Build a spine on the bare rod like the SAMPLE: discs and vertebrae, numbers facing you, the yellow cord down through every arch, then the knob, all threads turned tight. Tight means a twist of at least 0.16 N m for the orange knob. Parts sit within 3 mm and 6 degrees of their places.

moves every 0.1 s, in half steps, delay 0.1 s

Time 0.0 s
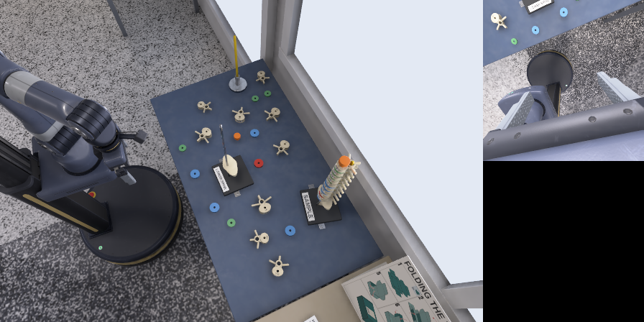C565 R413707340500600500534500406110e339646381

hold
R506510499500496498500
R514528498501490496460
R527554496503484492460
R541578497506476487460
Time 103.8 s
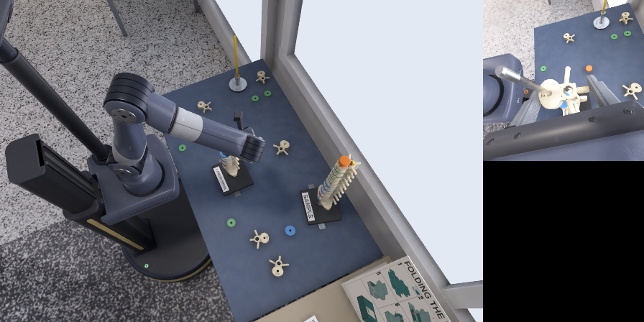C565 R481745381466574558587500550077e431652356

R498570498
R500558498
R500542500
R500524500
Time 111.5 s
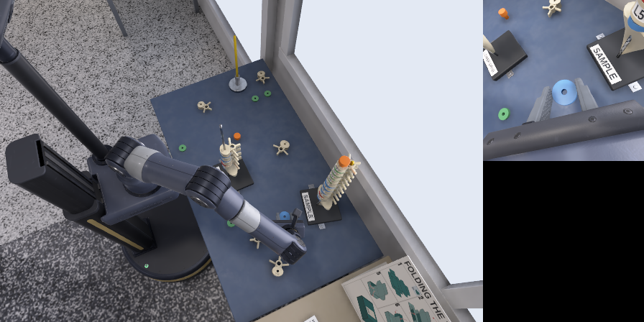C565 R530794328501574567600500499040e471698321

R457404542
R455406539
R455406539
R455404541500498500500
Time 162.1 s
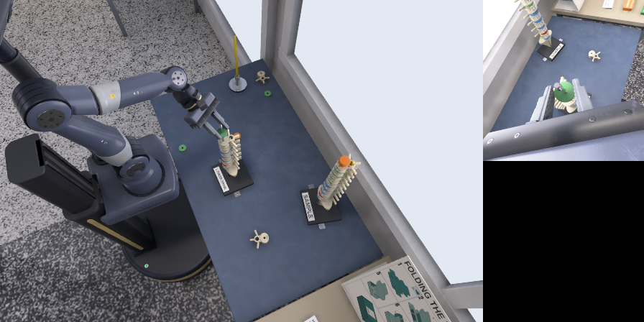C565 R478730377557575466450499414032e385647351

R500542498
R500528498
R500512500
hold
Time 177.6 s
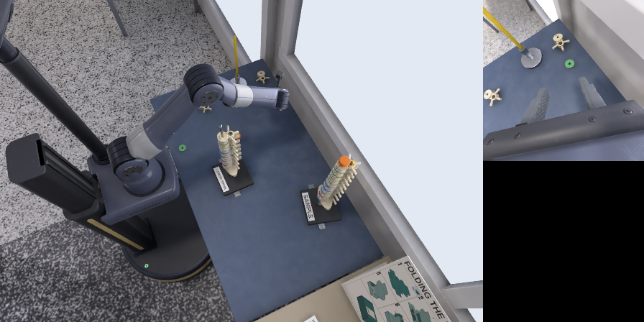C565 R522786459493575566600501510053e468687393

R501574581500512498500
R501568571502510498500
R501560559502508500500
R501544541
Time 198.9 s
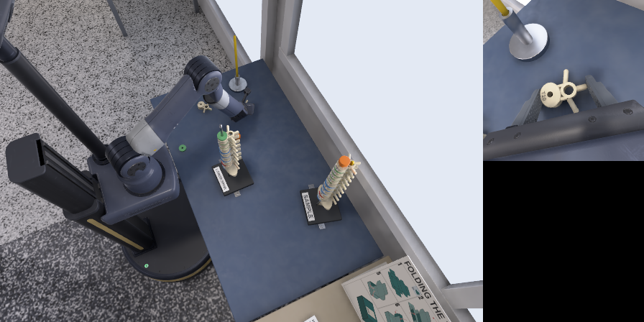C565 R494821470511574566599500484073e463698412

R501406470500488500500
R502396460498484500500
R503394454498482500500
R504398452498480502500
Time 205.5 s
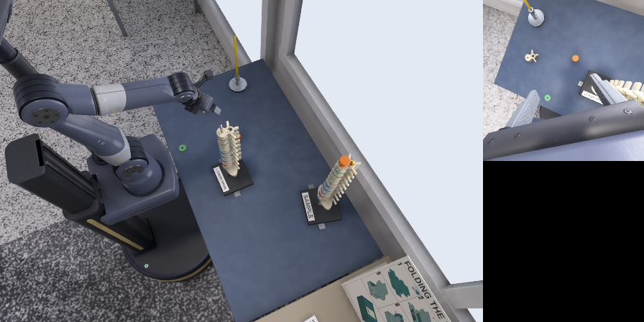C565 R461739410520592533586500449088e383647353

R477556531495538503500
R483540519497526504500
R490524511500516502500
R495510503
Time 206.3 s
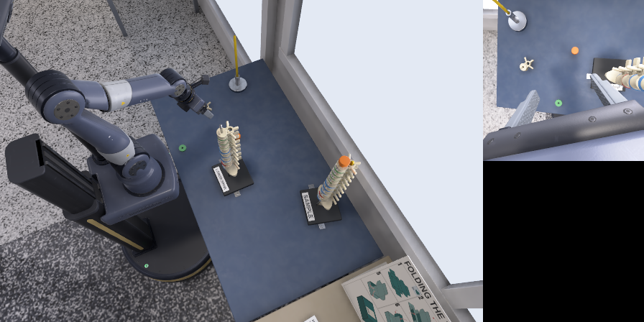C565 R456750416525594524569500428088e391646354

B474487501
B461480501
R497498495 B453476501
B450475501
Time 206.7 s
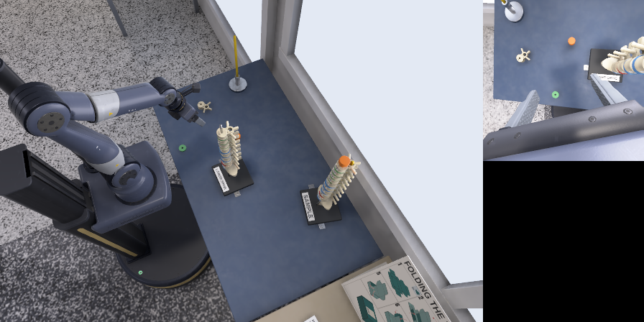C565 R447750406525594524570500428088e384646346

B454477501
B460481501
B472487501
B487493500
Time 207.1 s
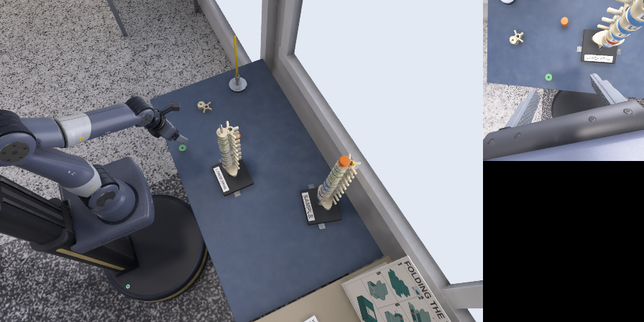C565 R433750390525594524570500428088e370646329

hold
hold
hold
hold
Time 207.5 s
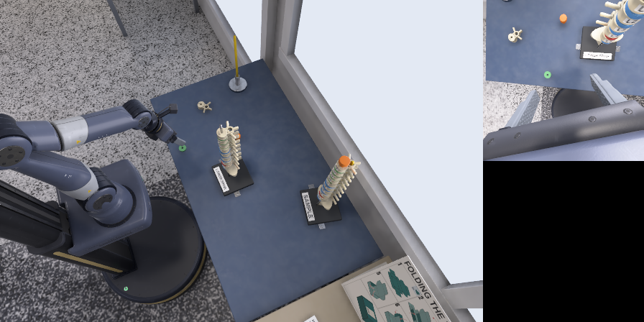C565 R432750389525594524570500428088e368646326

hold
hold
R499514508500512500500
R495530519500526500465
R493548531500540500500
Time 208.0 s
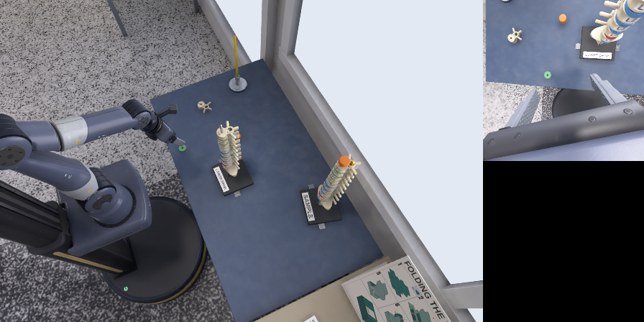C565 R432751389526594523567500426088e369646327

R490558537502550500500
R488562539502554498500
R488562537503552494500
R486562536503552492500
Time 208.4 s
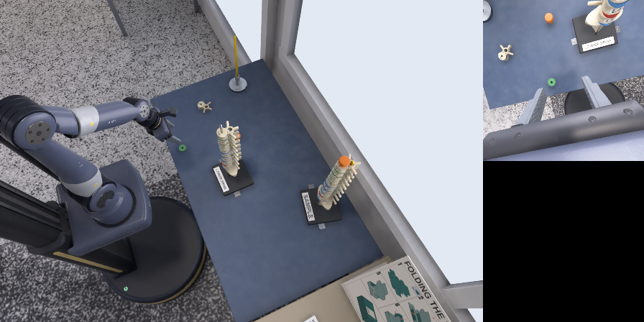C565 R430763396532594513539499408058e379646340

R484562536504554488500
R484564536502554486500
R482570536501556484500
R480578537499560480500
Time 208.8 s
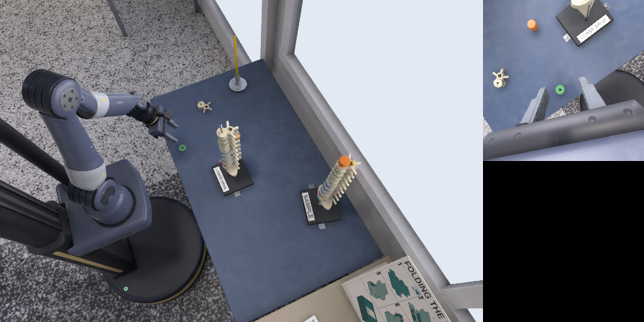C565 R426777405543590499501499400053e386652363

R478584537496562475500
R478584535492562474500
R481580529491554478500
R486574522491546482500
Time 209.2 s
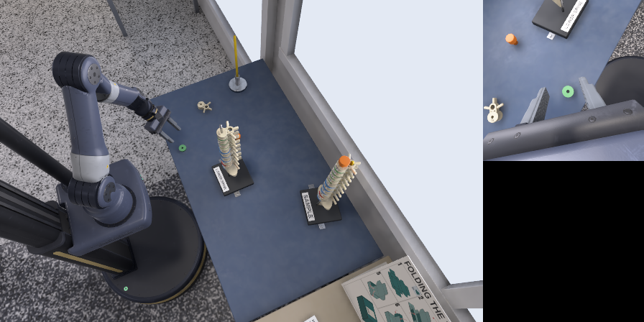C565 R421795413552581474457499410053e385670393

R494556511494530489500
R499540504497516495500
R500520498498506498500
R500508498
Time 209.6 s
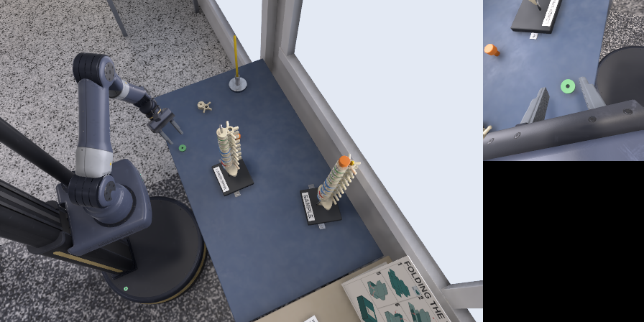C565 R420808416551575457436500423053e385686408

R500500498
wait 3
R500498498
hold
hold
R506510491
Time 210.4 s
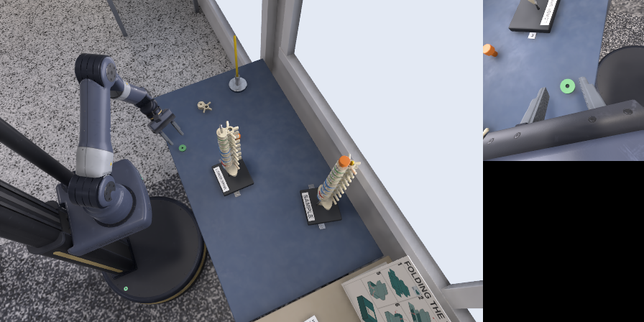C565 R420809416551574457436500424053e385687408

R512524486
R517538483
R515544484
R512542486500502500500
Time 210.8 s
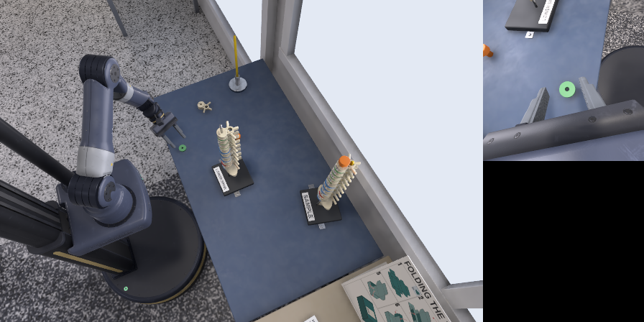C565 R422814414551574456435500424053e388690410

R508536489
R505528495
R502520498
R500510498
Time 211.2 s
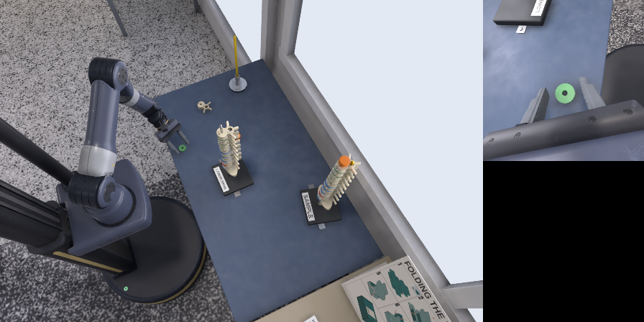C565 R424822412551574456435499424053e390697413

hold
hold
R500498498502500502460
R500498498502500502460
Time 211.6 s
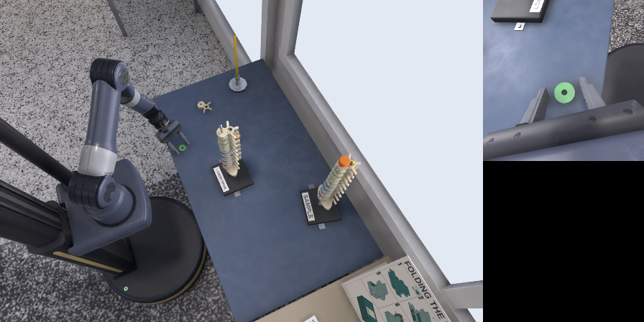C565 R424823412551574456435500424053e390698414

R500498498500500500460
R498500500500500500460
R498500500500500500466
hold
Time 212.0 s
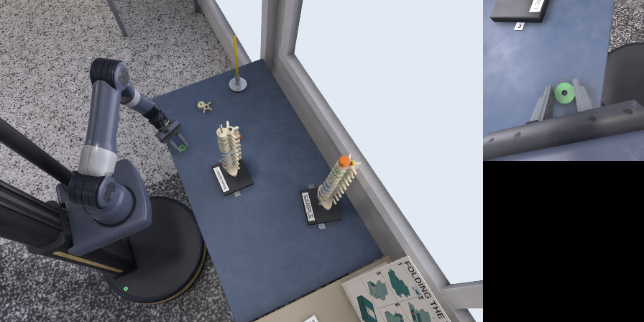C565 R424823412550575456435499424032e390698414

R500500498
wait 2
R503480496500498500500
R505456495500496500500
R512428490502492500500
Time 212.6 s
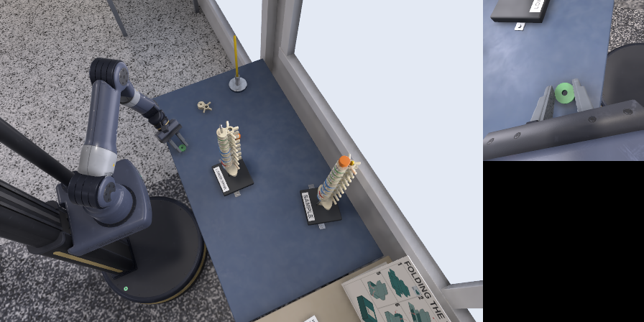C565 R424822412551575456435499424032e390696413

R519406483502488500500
R526396478502484502500
R529396474500480502500
R533396473500478502500
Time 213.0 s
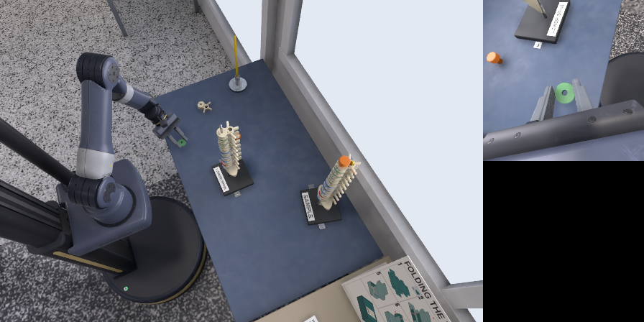C565 R428803409553576462442500418032e390679402

R533398473500478502500
R535398471502478500500
R535400471502478500500
R535400471500476502500
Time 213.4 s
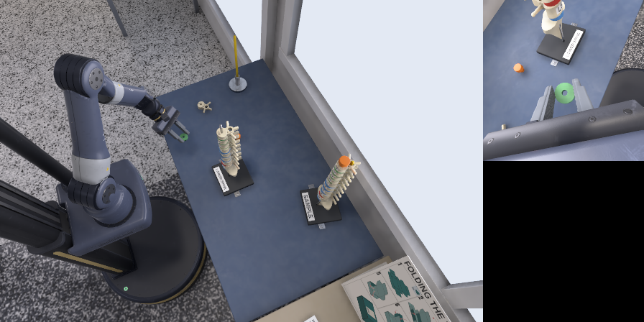C565 R435781404557577472457500410032e390661381

R535398469500476502500
R537400470500476500500
R537400470500476500500
R537402470500476500500
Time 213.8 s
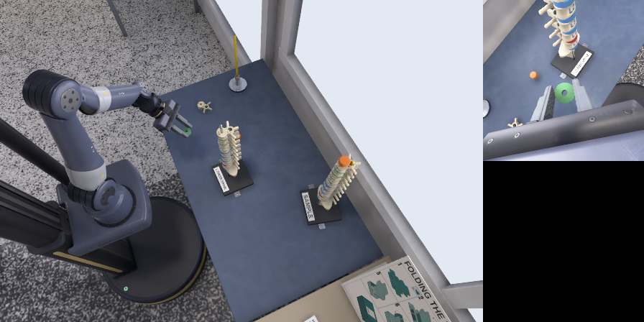C565 R443760398560578484474500403032e385649357

R540400468500474498500
R544402469498474498500
R544404469498474498500
R550406468498474498500
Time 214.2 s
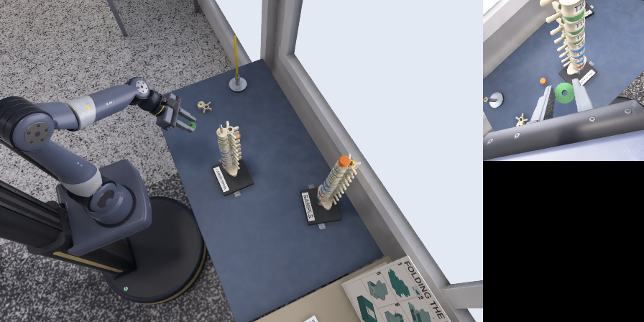C565 R452738391562578496493500400032e376646335

R554410466500472498500
R563418464501470496500
R569428463499470494500
R570442467499472496500
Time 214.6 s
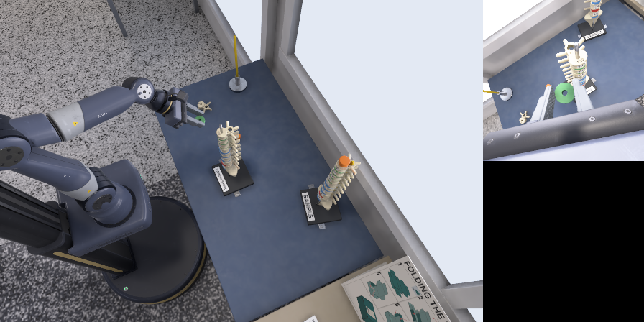C565 R463719385563577509514501401032e367646326

R565460472499476496500
R548482479501482496500
R531498485501488496500
R513504492
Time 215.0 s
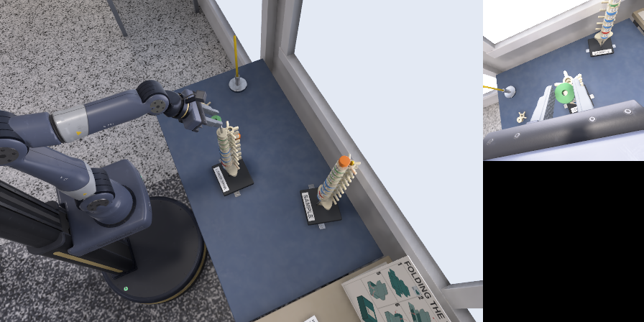C565 R477710379563575521531501405032e367646329

hold
hold
hold
R500500498
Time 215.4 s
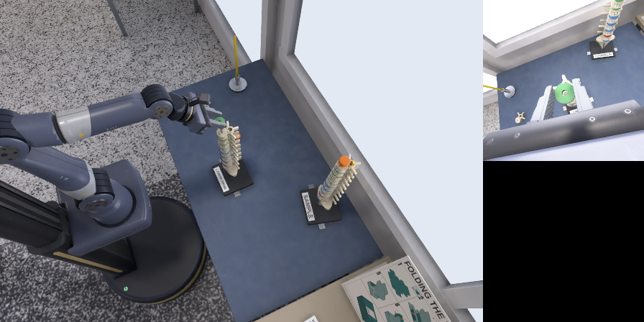C565 R479711378563575522533500406032e368646330

R502504500
R502512500
R502518500
R502520500
R500522500
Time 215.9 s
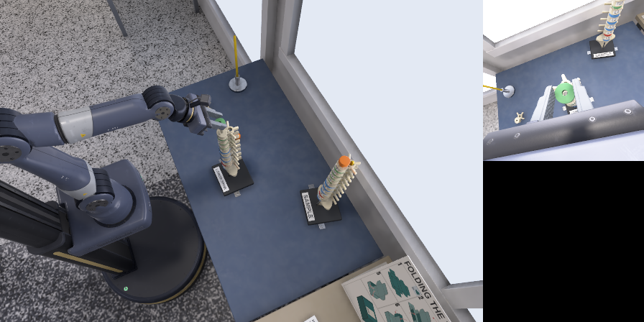C565 R479713378563575522533500406032e369646330

R500528500
R500534498
R500538498
R498536498
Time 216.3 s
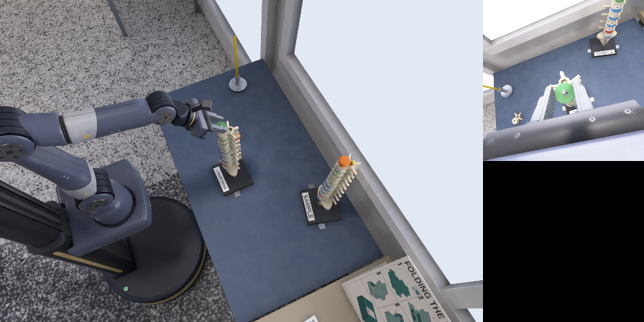C565 R479719378563575522533500406032e371646331

R500528500
R500518500
hold
R498500498
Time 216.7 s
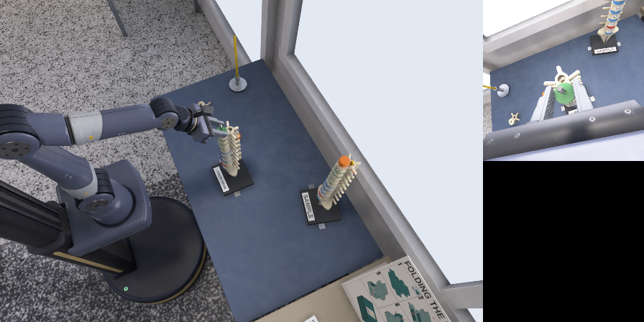C565 R479725378563575522533500406032e373646332

hold
hold
R500500498500500500515
R498496498
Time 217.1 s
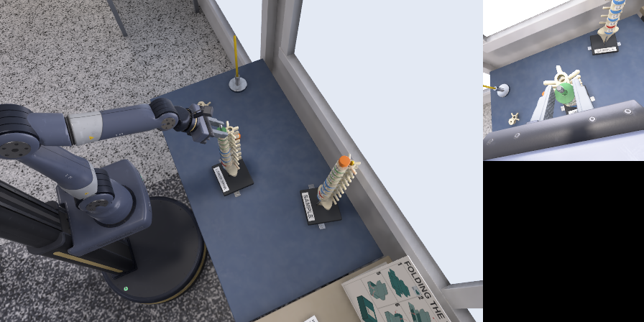C565 R479725378563575522533500406032e373646332

R490482496
R476470498500502502500
R447482516499508504500
R425502536499516504508
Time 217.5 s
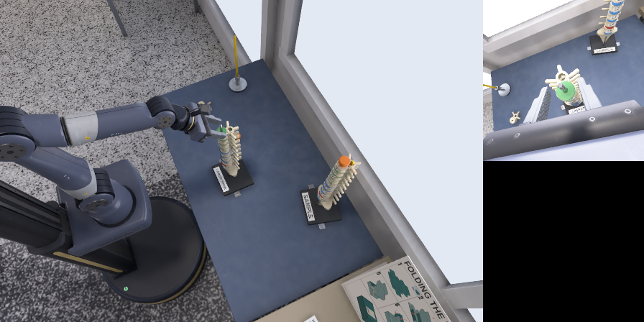C565 R477722378562575521532500405047e370646330

R425524553499520504500
R435542564499522506500
R445556574499522506500
R457562578499520504500
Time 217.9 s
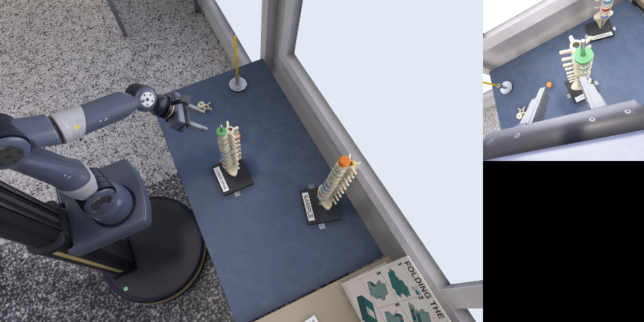C565 R461726388562577512519500402055e369646328

R465566579501518504500
R469568580502518502500
R475568579502518502500
R477568579502516502500
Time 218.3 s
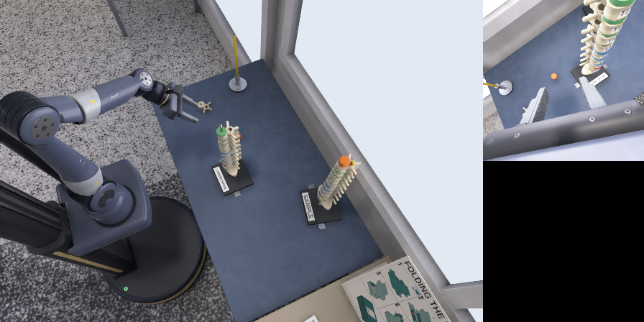C565 R452740405562578502505499400055e381646343

R479568578500516500500
R479570578500516500500
R481572578500516498500
R484572576502516498500
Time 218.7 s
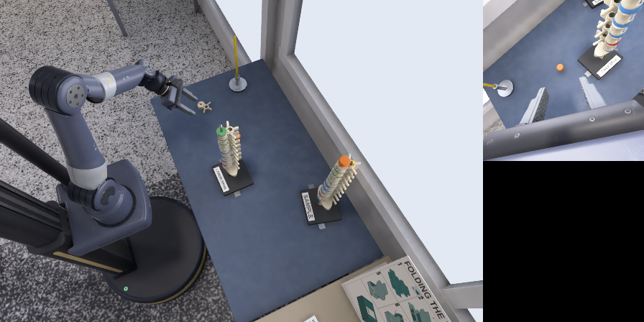C565 R447756423562579494492499400055e388653367

R484572576502516498500
R484572576500516498500
R484570576500516498500
R484570576500516498500
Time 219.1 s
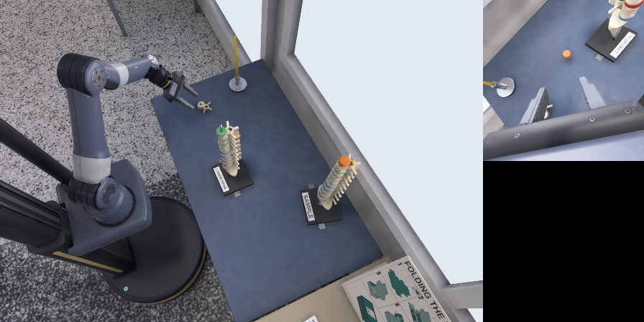C565 R443772440562577486479499402055e391667389

R484572574500516498500
R484572574500514498500
R484574572501514496500
R486574571499514496500
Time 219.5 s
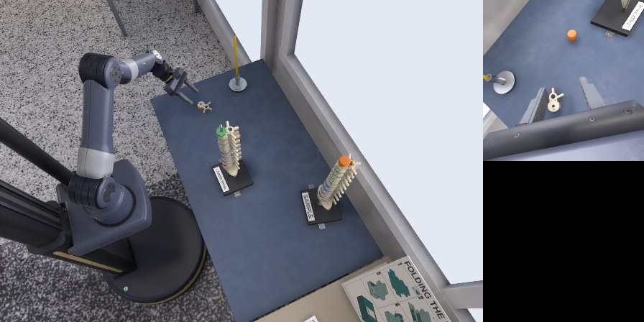C565 R440787457561576478467499406055e391686407

R490568561500514498500
R492560549500512498500
R497546532
R501532516500502500500
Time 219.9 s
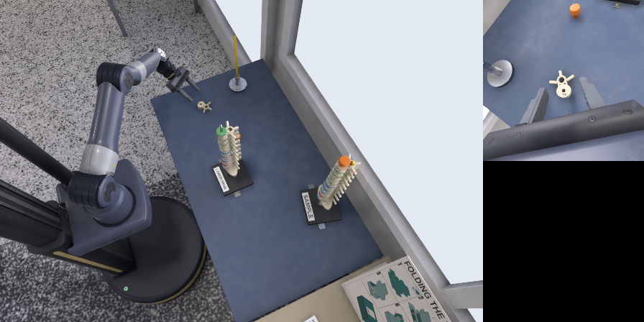C565 R437802470560575471457499410055e390710418

R503514505
hold
hold
R507512495502500498500
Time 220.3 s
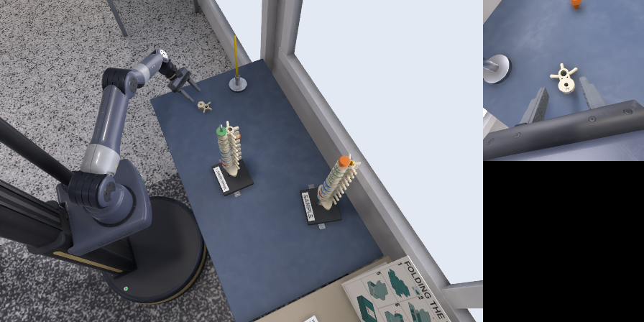C565 R437807473559575470456499410055e390716420

R516526490
R521540485
R520544487
R518544489
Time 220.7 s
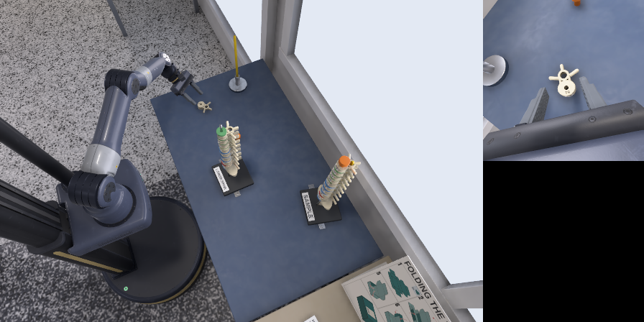C565 R440812471560575471456500410055e392719420

R513540492
R507530495
R503520496
hold
